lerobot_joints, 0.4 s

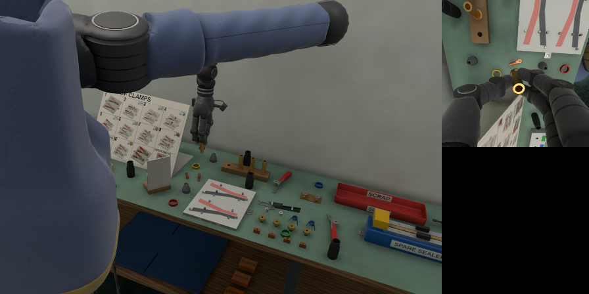R joints 102 71 -120 118 -73 -3 -14, 573 -482 184, -4 2 -100, -86 51 5, 4, tips 0 -15 176, 15 11 177, -15 12 178. Torso joints 850. Base. Camera -673 -316 863, 85 -16 -49, -16 -99 6
{"j1.pos": 102.2, "j2.pos": 70.6, "j3.pos": -120.2, "j4.pos": 117.7, "j5.pos": -72.5, "j6.pos": -2.7, "j7.pos": -13.8, "grip.pos": 2, "thumb_x.pos": 0.0, "thumb_y.pos": -14.7, "thumb_z.pos": 175.9, "index_x.pos": 15.2, "index_y.pos": 10.9, "index_z.pos": 177.5, "middle_x.pos": -15.2, "middle_y.pos": 12.0, "middle_z.pos": 178.0, "t1.pos": 849.9, "forward.pos": 0.0, "left.pos": 0.0, "turn_left.pos": 0.0}

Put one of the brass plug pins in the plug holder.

{"j1.pos": 99.7, "j2.pos": 59.2, "j3.pos": -118.5, "j4.pos": 120.4, "j5.pos": -70.2, "j6.pos": -2.8, "j7.pos": -0.1, "grip.pos": 0, "thumb_x.pos": 0.0, "thumb_y.pos": -4.6, "thumb_z.pos": 171.9, "index_x.pos": 15.2, "index_y.pos": 3.6, "index_z.pos": 174.8, "middle_x.pos": -15.2, "middle_y.pos": 4.4, "middle_z.pos": 174.9, "t1.pos": 850.3, "forward.pos": -0.1, "left.pos": 0.0, "turn_left.pos": 0.0}
